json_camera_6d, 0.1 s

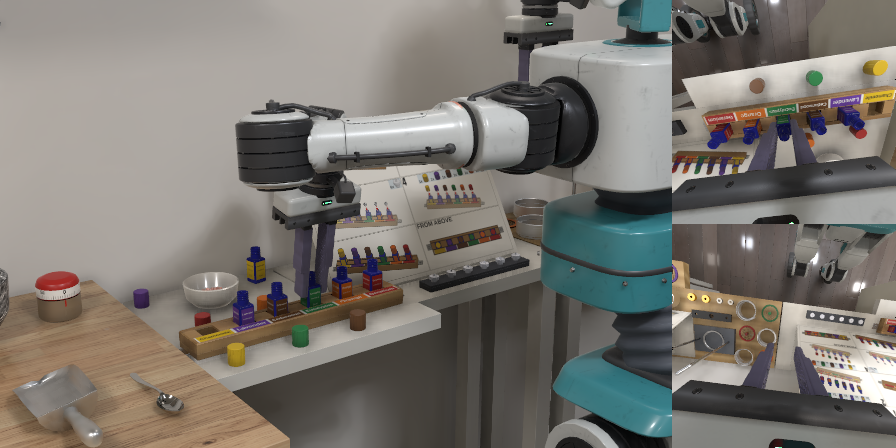R 368 -216 1703, 2 96 29, -84 17 -52, 38. L -39 96 1440, -8 90 42, -83 18 -53, 24. Base. Camera 554, -2 -96 -29
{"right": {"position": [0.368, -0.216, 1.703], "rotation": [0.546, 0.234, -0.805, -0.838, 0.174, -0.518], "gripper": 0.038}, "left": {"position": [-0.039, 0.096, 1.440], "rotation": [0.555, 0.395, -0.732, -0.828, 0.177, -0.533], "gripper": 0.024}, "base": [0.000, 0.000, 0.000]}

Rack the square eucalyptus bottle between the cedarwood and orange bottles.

{"right": {"position": [0.369, -0.216, 1.703], "rotation": [0.546, 0.234, -0.805, -0.838, 0.174, -0.518], "gripper": 0.038}, "left": {"position": [-0.039, 0.100, 1.441], "rotation": [0.555, 0.397, -0.731, -0.828, 0.177, -0.532], "gripper": 0.000}, "base": [0.000, 0.000, 0.000]}
